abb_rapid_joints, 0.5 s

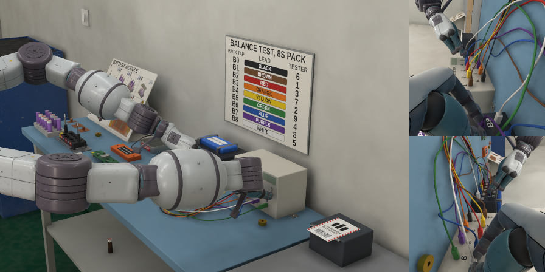R joints -53 117 79 57 159 -51 -142, 941 -582 83, 80 4 -60, 1 100 7, 0, tips 20 45 153, 24 70 155, 8 56 78. L joints 139 3 -118 74 40 -16 17, 945 -280 83, 79 -7 -61, 1 100 -9, 0, tips 21 -46 153, 29 -70 156, 9 -56 78. Torso joints 275. Base. Camera -25 -1702 763, 53 78 -32, 83 -56 0
T_ROB_R: MoveAbsJ [-52.5,116.9,79.1,57.1,159.3,-51.4,-141.7], vmax, fine, tool0;
T_ROB_R: g_MoveTo 0.0;
T_ROB_R: Set_thumb [20.4,45.0,153.1];
T_ROB_R: Set_index [24.3,70.3,155.0];
T_ROB_R: Set_middle [8.5,55.7,78.4];
T_ROB_L: MoveAbsJ [139.2,3.3,-117.9,73.8,40.3,-15.9,17.2], vmax, fine, tool0;
T_ROB_L: g_MoveTo 0.0;
T_ROB_L: Set_thumb [21.0,-45.7,153.0];
T_ROB_L: Set_index [28.6,-70.4,155.7];
T_ROB_L: Set_middle [8.9,-56.0,78.2];
Set_torso [274.7];
Set_base [0.0,0.0,0.0];

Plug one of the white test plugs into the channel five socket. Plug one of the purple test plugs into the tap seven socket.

T_ROB_R: MoveAbsJ [-53.3,118.9,79.4,53.8,160.0,-52.3,-142.5], vmax, fine, tool0;
T_ROB_R: Set_thumb [23.7,67.9,145.2];
T_ROB_R: Set_index [28.4,47.1,145.3];
T_ROB_R: Set_middle [8.5,55.2,78.6];
T_ROB_L: MoveAbsJ [139.2,2.1,-119.4,71.1,42.0,-13.8,16.6], vmax, fine, tool0;
T_ROB_L: Set_thumb [26.0,-68.7,145.0];
T_ROB_L: Set_index [28.5,-47.2,146.4];
T_ROB_L: Set_middle [8.9,-56.0,78.1];
